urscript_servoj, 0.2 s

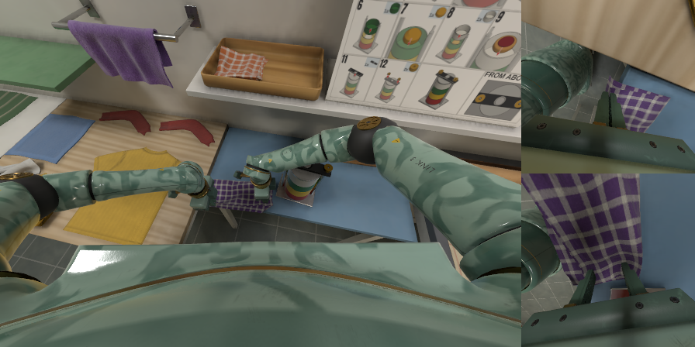R joints 71 2 -121 76 -129 75 -22, 367 -22 15, -1 -13 -99, 100 -5 0, 47. L joints 52 44 -95 103 73 -72 -6, 331 183 20, -1 -11 -99, 100 -7 -1, 2. Torso joints 423. Base. Camera 104 0 662, 48 0 -88, -1 -100 0
servoj([1.2428, 0.0269, -2.1146, 1.3289, -2.2494, 1.3031, -0.3761]) # right
rq_move(145) # right
servoj([0.9005, 0.7688, -1.6522, 1.8053, 1.2786, -1.2552, -0.1113]) # left
rq_move(251) # left
set_torso([0.423])
set_base([0.000, 0.000, 0.0000])

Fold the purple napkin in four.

servoj([1.2369, 0.0237, -2.1190, 1.3211, -2.2548, 1.2993, -0.3743]) # right
rq_move(144) # right
servoj([0.9009, 0.7707, -1.6520, 1.8038, 1.2809, -1.2544, -0.1145]) # left
rq_move(255) # left
set_base([0.000, 0.000, 0.0003])
